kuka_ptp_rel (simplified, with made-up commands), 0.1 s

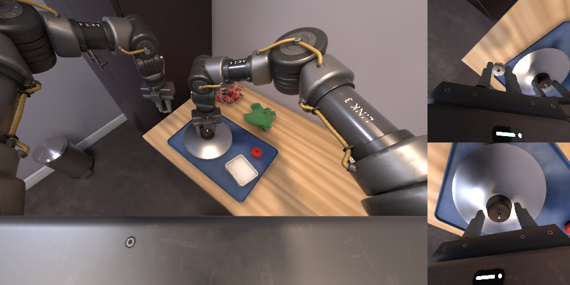R joints 91 -9 -114 71 -67 8 -17, 528 29 56, 0 0 -100, 14 -99 0, 66. L joints 101 20 -117 81 -69 13 148, 595 206 125, 0 0 -100, -6 -100 0, 27. Torso joints 804. Base. Head 0 58. Camera 119 0 625, 52 0 -85, 0 -100 0

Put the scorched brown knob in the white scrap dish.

R: PTP_REL {A1 -0.03, A2 0.01, A3 -0.01, A4 -0.03, A5 0.02, A6 0.01, A7 -0.05}
R: GRIP(25.6)
L: GRIP(0.4)
